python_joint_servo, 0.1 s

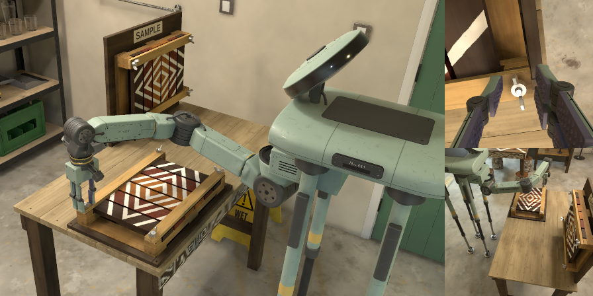R joints 10 101 -81 78 -81 102 -100, 734 287 98, 0 0 -100, 18 98 0, 36. Torso joints 590. Base. Camera -143 1200 1006, 37 -79 -49, -88 -46 7
arm.servo_j([0.181, 1.771, -1.406, 1.360, -1.407, 1.773, -1.749])
arm.gripper.move(0.036)
torso.move(0.590)
base.move(0.000, 0.000, 0.000)

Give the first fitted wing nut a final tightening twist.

arm.gripper.move(0.000)
